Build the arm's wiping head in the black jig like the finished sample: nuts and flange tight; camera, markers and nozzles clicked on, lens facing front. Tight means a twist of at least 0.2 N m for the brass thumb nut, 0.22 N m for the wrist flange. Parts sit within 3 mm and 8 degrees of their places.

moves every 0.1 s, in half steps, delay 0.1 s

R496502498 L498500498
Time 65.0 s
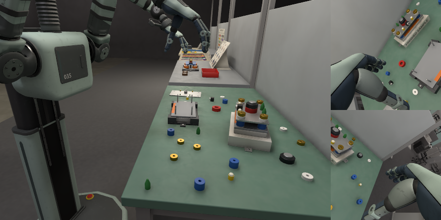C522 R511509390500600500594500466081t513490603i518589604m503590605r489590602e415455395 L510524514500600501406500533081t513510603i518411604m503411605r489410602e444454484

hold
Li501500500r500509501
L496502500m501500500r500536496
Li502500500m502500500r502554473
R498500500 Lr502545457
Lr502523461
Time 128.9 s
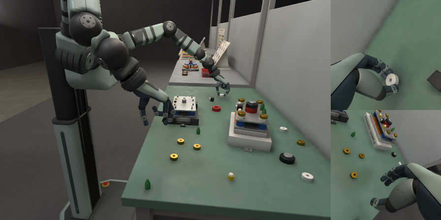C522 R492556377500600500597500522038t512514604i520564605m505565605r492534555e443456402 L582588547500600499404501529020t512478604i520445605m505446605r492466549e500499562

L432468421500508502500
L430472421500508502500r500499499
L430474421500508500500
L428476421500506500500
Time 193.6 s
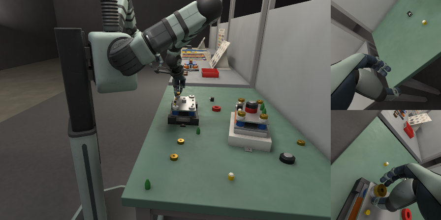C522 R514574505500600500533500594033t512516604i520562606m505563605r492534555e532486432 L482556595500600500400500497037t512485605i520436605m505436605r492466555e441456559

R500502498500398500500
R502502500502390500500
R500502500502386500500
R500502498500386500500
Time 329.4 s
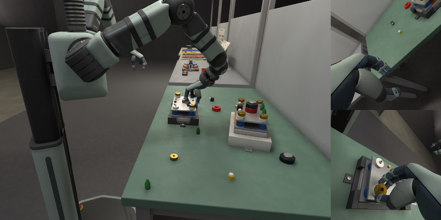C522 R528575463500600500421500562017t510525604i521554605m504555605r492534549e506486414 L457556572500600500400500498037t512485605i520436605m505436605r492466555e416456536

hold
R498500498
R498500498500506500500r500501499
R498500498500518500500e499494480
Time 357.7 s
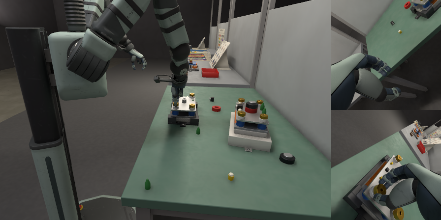C522 R510574465500600500517500599019t512523604i520554605m505555605r492536546e488465417 L457556572500600500400500498037t512485605i520436605m505436605r492466555e416456536

R496502498500592500500e433480567
R496504498500588500500e444488554
R498504498498586500500e457498549
R498504496498586500500t502516495e474510552
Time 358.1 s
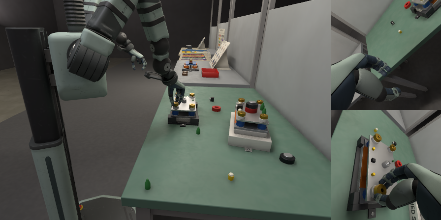C522 R510574466500600500574500567018t512524604i519554605m505555605r492536546e476461429 L457556573500600500400500498037t512485605i520436605m505436605r492466555e416456536

R498506496500590500500e493520547
R500508496500594500500e521534539
R500508496498600500500e534542534
R500508496498602500500e533548538
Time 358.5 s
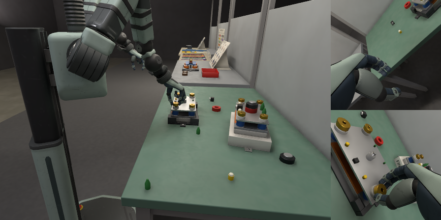C522 R510574466500600501599499510018t512524604i520554605m505555605r492536546e475464438 L457556573500600500400500498037t512485605i520436605m505436605r492466555e416456536

R500508496498604500500t501511497i499495499m500494498e529548538
R498508494500604500500t500503500i500499500m500499500e521546539
R498508494500592500500t500501500i500501500m500501500e514540533
R496508496498554502500t500500499i500502500m500501500
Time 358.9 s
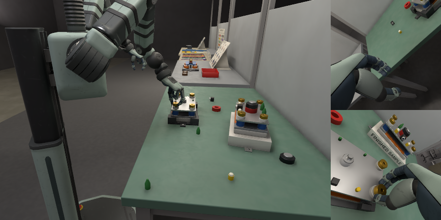C522 R510574466501600500581499441019t512522604i519554605m505555605r492536546e481473445 L457556573500600500400500498037t512485605i520436605m505436605r492466555e416456536

R496506496498506502500t501500500m500501500
R496502494500450502500t501500500i500501500m500501500
R494500494500408502500t501497500i500504500m500504500
R494500496500390502500t500495500i500506500m500506500r500499503
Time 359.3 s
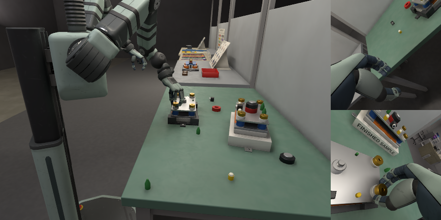C522 R510574466501600500576499434023t512521604i520556605m505557605r492536546e481475447 L457556573500600500400500498037t512485605i520436605m505436605r492466555e416456536

R496500498502388502500t500495500r500498505
R498498498502392502500t500497500r500498506e538476413
R500498498502396500500t501499500r500498505
R500498498502404500500r500499504
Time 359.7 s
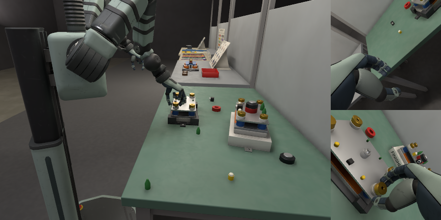C522 R509574466500600500600500507033t512516604i520562605m505562605r492534551e484468434 L457556573500600500400500498037t512485605i520436605m505436605r492466555e416456536

R498498498502414500500r500500503
R498500498502418500500
R500500496500420500500
R502502496500420498500
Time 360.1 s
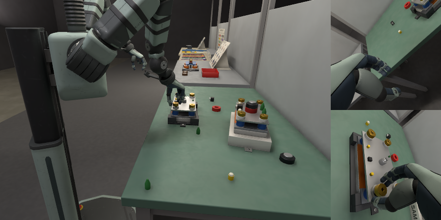C522 R509573466500600500575500566034t513516604i520562605m505562605r492534555e496471407 L457556572500600500400500498037t512485605i520436605m505436605r492466555e416456536

R502502498500412500500e527558400
R502504498500398500500
R504504498502390500500
R502502498502386500500
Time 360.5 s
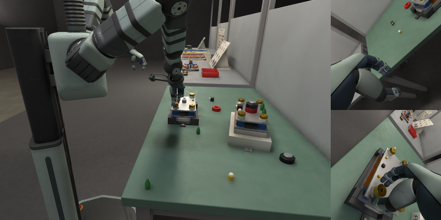C522 R510574465499600500522501598034t513516604i520562605m505562605r492534555e502482386 L457556572500600500400500498037t512485605i520436605m505436605r492466555e416456536

R500502500502386500500
R498502500500386500500
R498502500500388500500
R496502500500388500500
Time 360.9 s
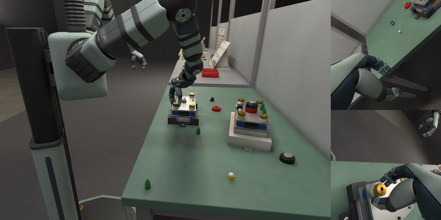C522 R510574465500600500444500583034t513516604i520562605m505562605r492534555e505484394 L457556572500600500400500498037t512485605i520436605m505436605r492466555e416456536

R496502498500388500500t500503500i500497500m500496500
R496502498500388500500t500505500i500496500m500495500
R498500498500412500500i500495500m500495500
R498500498498454500500t500504500i500496500m500494500
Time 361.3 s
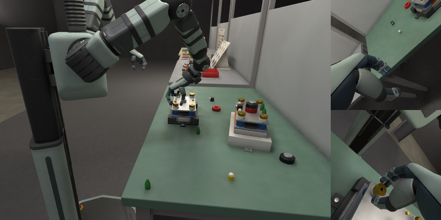C522 R510574465500600500401500517029t513518604i520560605m505560606r492534555e503482418 L457556572500600500400500498037t512485605i520436605m505436605r492466555e416456536

Rt500504500i500496500
Ri500496500
Rt500504499i500498500m500498499
Rt501513497i499495499m500493497r500500498
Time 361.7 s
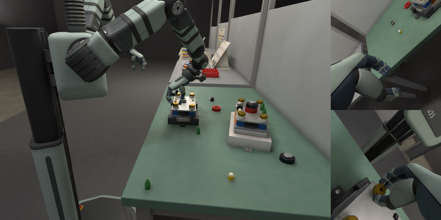C522 R510574466500600500400500496022t513522605i520556605m505555606r492534555e501482425 L457556573500600500400500498037t512485605i520436605m505436605r492466555e416456536

R498502498500508500500t502521493i499491497m500489495
R498502498500546500500t502522492i499490496m500489495r500500497
R498502498502586500500t502520494i499490497m500489496
R500502496502608500500t502515496i499492498m500491497r500500498e529514372
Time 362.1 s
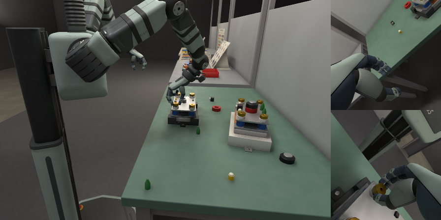C522 R510574466500600499400500509018t513523604i520555605m505554605r492534553e502482421 L457556573500600500400500498037t512485605i520436605m505436605r492466555e416456536

R500500496500612500500r500500498
R498502498500612500500r500500498
R498502498500612500500r500500498
R496500498500612500500
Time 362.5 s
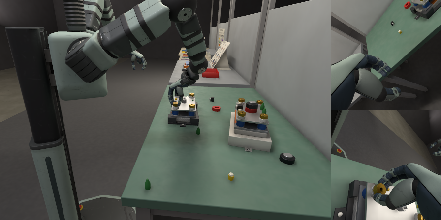C522 R510574466500600500436500577018t512523604i521554605m505554605r492534551e506484396 L457556572500600500400500498037t512485605i520436605m505436605r492466555e416456536

R496500496500612500500i498493498m499492497r500500498e484496449
R496500498500614500500t503514496i498494498
R494500498500612500500t504513496i499495498m500493497r500501498
R494500498500600498500t504512496
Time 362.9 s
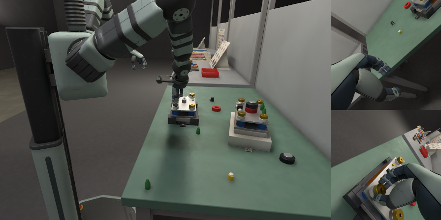C522 R510574465499600500512500599018t512523604i520554605m505554605r492534549e502483385 L457556572500600500400500498037t512485605i520436605m505436605r492466555e416456536

R494500500498586498500t503511497
R494500500498580500500t503514496i498492498m500490496r500501499
R494500500500580500500t504517494i498490497m499489495
R494502500500580498500t504518494m499488495e444462638
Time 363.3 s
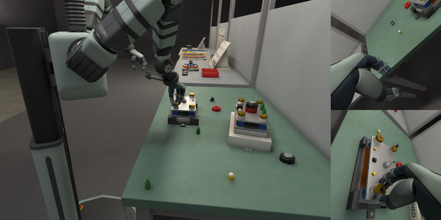C522 R510574465500600500571500571019t512524604i520555605m505555606r492535547e498473403 L457556572500600500400500498037t512485605i520436605m505436605r492466555e416456536

R494502500498586498500
R496504500498596500500
R498504498498604500500
R498504498498610500500
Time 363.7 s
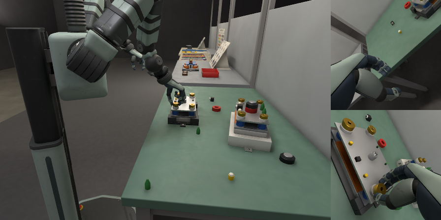C522 R510574466500600501599500517018t513524604i520555605m504554605r492536547e486468430 L457556572500600500400500498037t512485605i520436605m505436605r492466555e416456536

R498506500498614498500t502511497i499494499m500493498e481534572
R498506500498614500500t500502500i500499500m500499500
R498506500498596500500t499500500i500501500m500501500
R498504500498556500500t500499500m500501500
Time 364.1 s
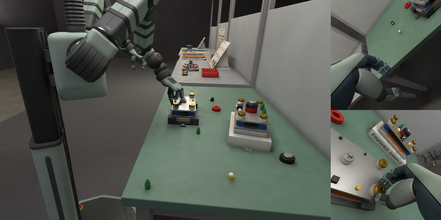C522 R510574466501600501581500441019t513523604i520555605m504554606r492536547e482474445 L457556573500600500400500498037t512485605i520436605m505436605r492466555e416456536

R496504498498502500500i500501500m500501500
R496502496500444502500t501499500i500502500m500501500
R496502496500406502500t500496500i500505500m500504500
R496500496500390500500t500495500i500506500m500507499r500499503
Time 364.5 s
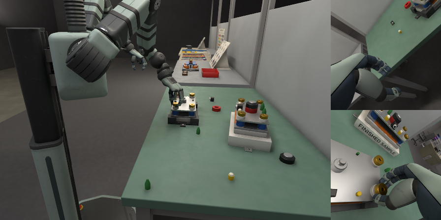C522 R510574466500600500577499436022t513522604i520557605m504557606r492536547e481475446 L457556573500600500400500498037t512485605i520436605m505436605r492466555e416456536

R498500496500388500500m501507499r500498505
R498500498502392502500i500502500m501503500r500498506e542478409
R500498498502396502500m501500500r500499505
R500498498502406500500r500500504
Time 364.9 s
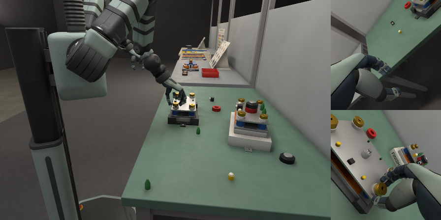C522 R509574466500600500600500509033t513517604i520563605m505563605r492534551e484468433 L457556573500600500400500498037t512485605i520436605m505436605r492466555e416456536

R500498496502414500500
R498500498502418500500
R500500498500420500500
R502502498500420498500
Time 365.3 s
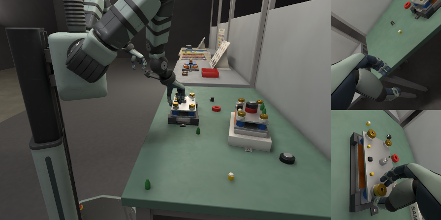C522 R509574466500600501574500567033t513517604i520562605m505562605r492534555e497472406 L457556572500600500400500498037t512485605i520436605m505436605r492466555e416456536

R502502498500410500500
R502504496500398500500e519550430
R502502498502388500500
R502504498502386500500
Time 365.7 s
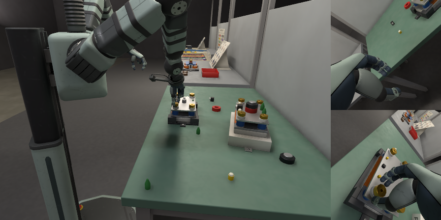C522 R510574465500600500520500598033t513517604i520562605m505562605r492534555e502482386 L457556572500600500400500498037t512485605i520436605m505436605r492466555e416456536

R500504500500386500500
R498502500500388500500
R498500500500388500500
R498502498500386500500
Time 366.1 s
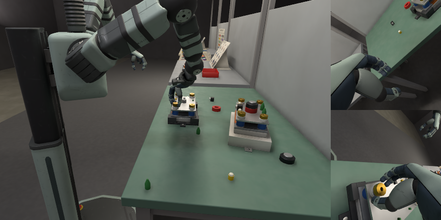C522 R510574465500600500443500582033t513517604i520562605m505562605r492534555e505484394 L457556572500600500400500498037t512485605i520436605m505436605r492466555e416456536

R498502498500386500500t500503500i500496500m500496500
R496502498500388502500t500504500i500495500m500495500
R496500500500416502500t500504500i500495500m500495500
R496500498500460500500t500504500i500495500m500495500
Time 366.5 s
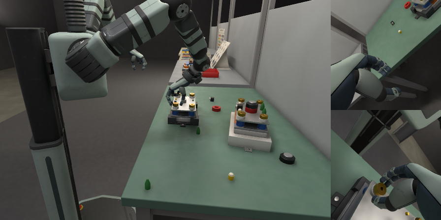C522 R510574466500600500401500515028t513519604i520560605m505560605r492534555e503483419 L457556573500600500400500498037t512485605i520436605m505436605r492466555e416456536

Rt500504500i500495500m500495500
R500502494500500500500
Rt500504499i499498499m500499499
Rt502513496i499494498m500495497r500500498
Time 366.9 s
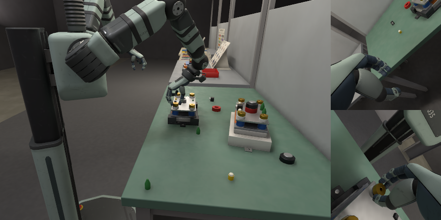C522 R510574466499600500400499496021t512522605i521556606m505555606r492534555e501482425 L457556572500600500400500498037t512485605i520436605m505436605r492466555e416456536

R500504498500528498500t503521493i498490497m500491496
R500502496500572498500t503522492i498488496m500490496r500500497
R500502494500602500500t503522492i498487496m499490496e533514377
R500502494500612500500r500500498
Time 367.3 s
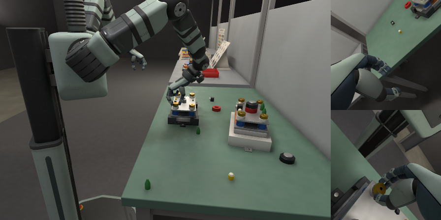C522 R510574466500600500402500519018t512524604i520555605m505554604r492534553e503482417 L457556573500600500400500498037t512485605i520436605m505436605r492466555e416456536

R498502496500614500500r500500498
R498500496500614500500t505521493r500500498
R496500498500612500500
R496500498500612500500t506519494m501491497r500500498
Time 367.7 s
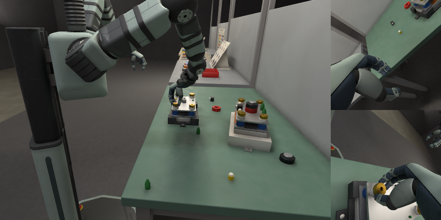C522 R511574465500600500446500584017t511524604i521555605m504554604r492534551e505485393 L457556572500600500400500498037t512485605i520436605m505436605r492466555e416456536

R494500498500612500500t506518494i498489497m501492497r500500498
R492500499500614498500t505517495i498490497m501493498e486478503
R492498499500606498500t505516495r500501499e485464543
R490498501500592500500t505515496m500494498
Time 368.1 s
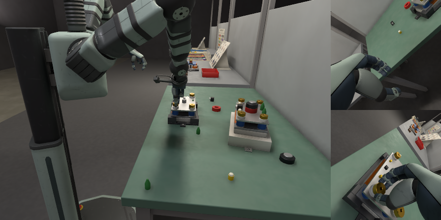C522 R511574465500600500524500597018t511524604i521555605m505554605r492534548e502483386 L457556572500600500400500498037t512485605i520436605m505436605r492466555e416456536

R492500503500582500500t505513497i498492498r500501499
R492500503500580500500t505512497m500494498
R492502501500580498500m500495498r500501499
R494502502498582498500t505511497
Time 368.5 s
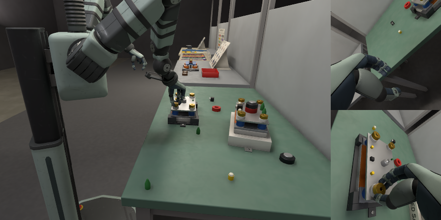C522 R510574465500600500576500565018t512524604i520555605m505554605r492535548e497473406 L457556572500600500400500498037t512485605i520436605m505436605r492466555e416456536

R494504502498592500500t505510497i499492498
R496506502500602500500e442504618
R498506502500608498500t505511497
R498506502498612498500t504510497i498493498
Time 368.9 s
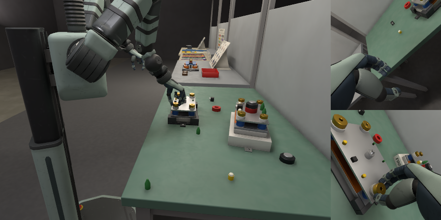C522 R510574465500600500600500505019t512523604i520555606m505554605r492536547e485469433 L457556572500600500400500498037t512485605i520436605m505436605r492466555e416456536

R498504502498614498500t501504499i499498499m500499499
R500506502500608500500t500501500i500501500m500501500
R500506502500572500500t500499500m500501500
R498504500500526500500i500502500m500501500
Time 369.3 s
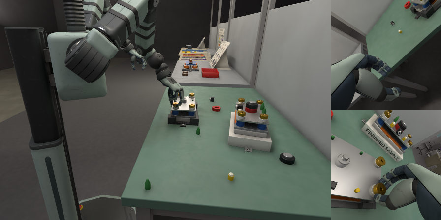C522 R510574466501600500574500433020t511522604i520556605m505554605r492536547e482475446 L457556573500600500400500498037t512485605i520436605m505436605r492466555e416456536

R498502498500466500500i500502500m500501500e499490490
R496502496500418500500t501498500i500503500m500502500
R496500496500394500500t500494500i500506500m500506500r500499502
R496500496500388502500t500494500i500505500m500506500r500499504
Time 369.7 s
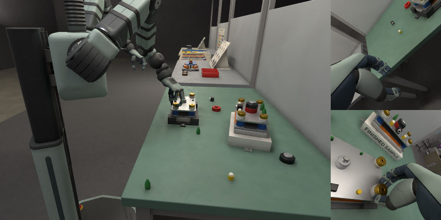C522 R510575466501600500583499445024t512521604i520558605m505557605r492536547e482474445 L457556573500600500400500498037t512485605i520436605m505436605r492466555e416456536

R498500496500390502500t500496500i500503500m500504500r500498505
R500500496502392500500t500499500r500499505e553486394
R500498498502402500500r500499505
R500498498502412500500
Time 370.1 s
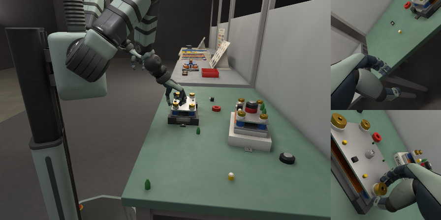C522 R509574466500600500598500521034t512516604i520562605m505562605r492534552e487468430 L457556573500600500400500498037t512485605i520436605m505436605r492466555e416456536

R498498498502418500500
R498500498500420500500
R500500498500418500500
R502502496500414500500
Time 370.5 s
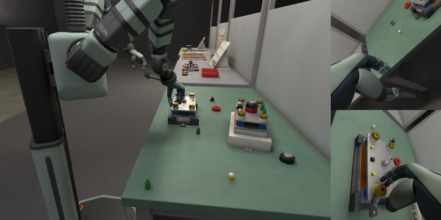C522 R509574466500600500569500573034t512516604i520562605m505562605r492533555e499474402 L457556572500600500400500498037t512485605i520436605m505436605r492466555e416456536

R502504496502404500500
R502504498502392500500e517542457
R502502500502386500500
R502502500500386498500
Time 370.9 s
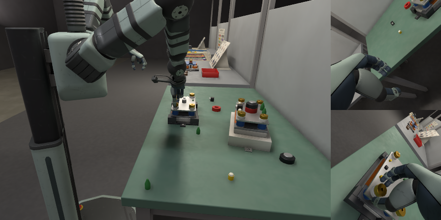C522 R510574465499600500508500600034t512516604i520562605m505562605r492533555e503484385 L457556572500600500400500498037t512485605i520436605m505436605r492466555e416456536

R500504500500388498500
R498502500500388500500
R498502498500386502500
R498502498500386502500t500502500i500497500m500498500
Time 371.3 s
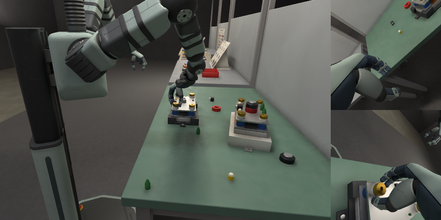C522 R511574466500600500433500574034t512516604i520562605m505562605r492533555e506484397 L457556572500600500400500498037t512485605i520436605m505436605r492466555e416456536

R496502498500388500500t500505500i500495500m500495500
R496500498500402500500i500495500
R498500498498442500500t500504500i500495500m500495500
Rt500504500i500495500m500495500
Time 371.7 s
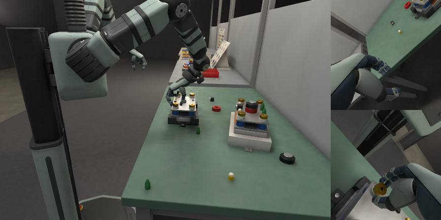C522 R510574466499600500400499505026t512520604i520558605m505559605r492533555e502482422 L457556573500600500400500498037t512485605i520436605m505436605r492466555e416456536

R500502494500498500500t500504500i500499500
Rt500502500i499498499m500499500
R500502496500514500500t501508498i499494498m500496498r500500499
R500502496500554498500t503517494i498489497m500492496r500500498
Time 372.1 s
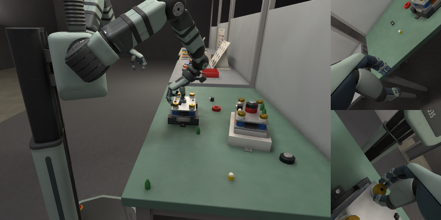C522 R510574466499600500400499496021t512522605i520557606m505556606r492533555e501482425 L457556572500600500400500498037t512485605i520436605m505436605r492466555e416456536

R500502494500592498500t503519494i498489497m500490496r500500497e532512385
R500500494502610500500i498488497
R498500494502612500500t502518494m500490497r500500498
R498500496500614500500t503520493i498487496m500489496r500500498
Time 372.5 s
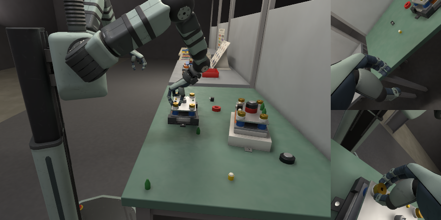C522 R510574465500600500413500549018t512524604i520555605m505555605r492534553e506484406 L457556573500600500400500498037t512485605i520436605m505436605r492466555e416456536

R496500496500614500500r500500498
R496500496500612500500t504519494i498488497r500500498
R496500496500612500500t503518494i498489497m500490496r500500498
R496500498500612500500t503516494i499490497m500491496r500500498e487482489
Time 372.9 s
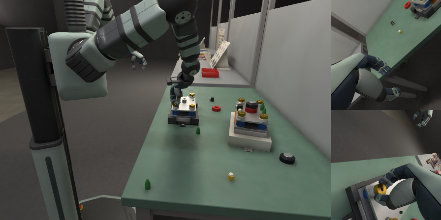C522 R510574465500600500475500597018t511524604i520555605m505555605r492534550e504485387 L457556573500600500400500498037t512485605i520436605m505436605r492466555e416456536

R494500498500608500500t503514495i499491497m500492497r500501498
R494498498500596498500t503513496m500493497
R494498498500586498500
R494500498498582500500m499492497r500501499
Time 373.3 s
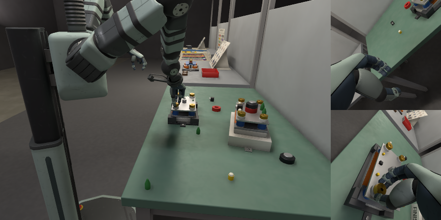C522 R510574465500600501549500587018t512524604i521555606m505555605r492534548e502480391 L457556572500600500400500498037t512485605i520436605m505436605r492466555e416456536

R494500498498580500500t503514496m499491497
R494502498498580498500
R496504498498588498500t503515495i498490497r499501499e436478641
R498504496498598498500
